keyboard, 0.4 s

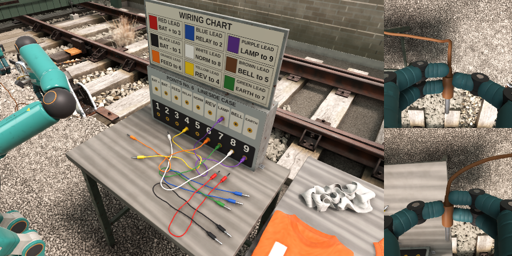R -574 590 913, 0 100 0, -78 0 63, 5, tips 0 -12 127, 12 8 130, -12 11 131. L -904 596 1178, -1 100 -1, -78 0 63, 4, tips 0 12 128, 12 -7 129, -12 -11 131. Base. Camera 1705, 1 62 79, 100 -1 0

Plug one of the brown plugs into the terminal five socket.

R> x5 L> x4 B 8 -29 0.0
